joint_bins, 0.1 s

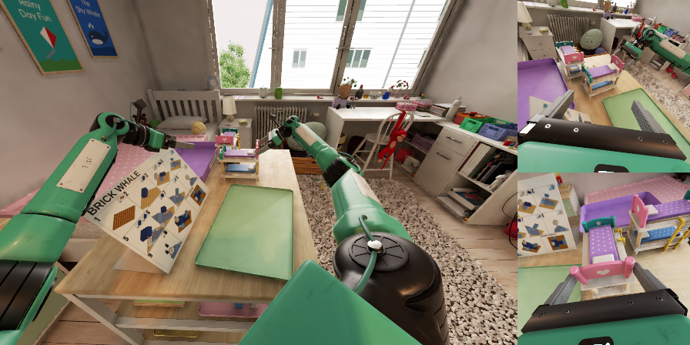R joints 62 62 -38 45 -67 78 -70, 698 -648 184, 60 56 -58, 68 -73 0, 107. L joints 83 -16 -45 39 -94 63 -42, 733 -276 320, 10 -88 -47, -99 -12 1, 110. Torso joints 509. Base. Head -45 34. Camera 108 -56 581, 59 -59 -55, -71 -71 0

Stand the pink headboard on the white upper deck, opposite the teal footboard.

128 127 128 127 128 128 127 225 128 128 128 128 128 128 128 255 128 128 128 128 128 128
